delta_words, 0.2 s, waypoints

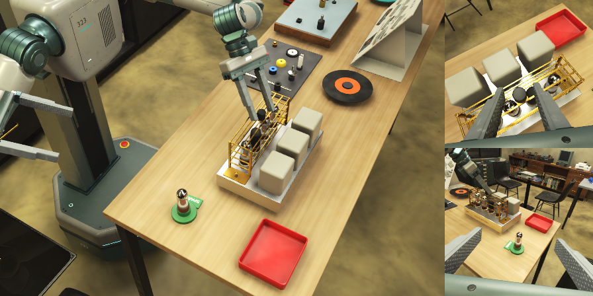R -370 739 698, 93 37 0, 0 1 -100, 128. L 108 847 882, 35 81 -47, -80 0 -60, 50. Base. Camera 1048, 0 75 66, 100 0 0

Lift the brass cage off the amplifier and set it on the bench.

R right 0 L right 1 down 5 near 2 tipaway 0 B500500500
